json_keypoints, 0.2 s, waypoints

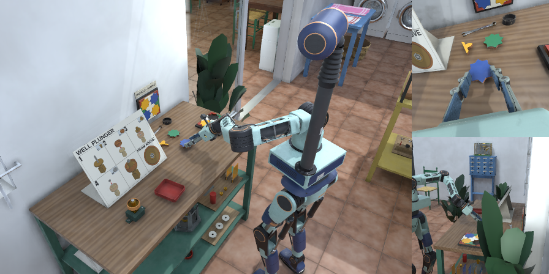R 549 292 49, 64 36 -68, 48 -88 -1, 54. Base. Camera -627 1073 1153, 63 -48 -61, -60 -80 0
{"arm": {"points": [471.9, 249.0, 130.7, 531.2, 324.6, 49.8, 566.7, 259.6, 49.0]}, "base": [0.0, 0.0, 0.000]}

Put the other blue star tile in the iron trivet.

{"arm": {"points": [484.1, 220.6, 152.7, 547.1, 290.7, 71.8, 576.9, 233.7, 71.2]}}
